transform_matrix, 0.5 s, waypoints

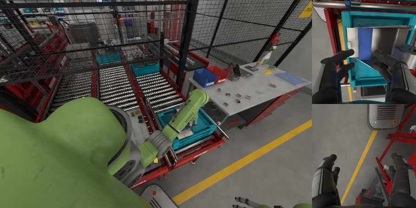R 355 -292 171, 0 0 -100, 0 100 0, 126, tips 18 -74 147, 18 74 147, -18 74 147, -18 -74 147. L 543 183 235, 4 7 -100, 43 90 8, 46, tips 19 31 147, 18 -31 147, -18 -32 147, -18 31 146. Base. Head 43 46. Camera 93 55 847, 51 48 -72, 68 -73 0
right matrix: -1.000 0.000 -0.002 0.355 0.000 1.000 0.001 -0.292 0.002 0.001 -1.000 0.171; gripper: 0.126; thumb: 0.018 -0.074 0.147; index: 0.018 0.074 0.147; middle: -0.018 0.074 0.147; ring: -0.018 -0.074 0.147
left matrix: -0.903 0.429 0.035 0.543 0.430 0.900 0.075 0.183 0.000 0.082 -0.997 0.235; gripper: 0.046; thumb: 0.019 0.031 0.147; index: 0.018 -0.031 0.147; middle: -0.018 -0.032 0.147; ring: -0.018 0.031 0.146
base: 0.000 0.000 0.000
head: 0.750 0.799

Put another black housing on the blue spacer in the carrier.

right matrix: -1.000 0.000 -0.001 0.354 0.000 1.000 0.000 -0.292 0.001 0.000 -1.000 0.171
left matrix: -0.888 0.459 0.020 0.560 0.458 0.884 0.090 0.247 0.023 0.089 -0.996 0.322; gripper: 0.034; thumb: 0.019 0.025 0.147; index: 0.018 -0.026 0.147; middle: -0.018 -0.026 0.147; ring: -0.018 0.026 0.146
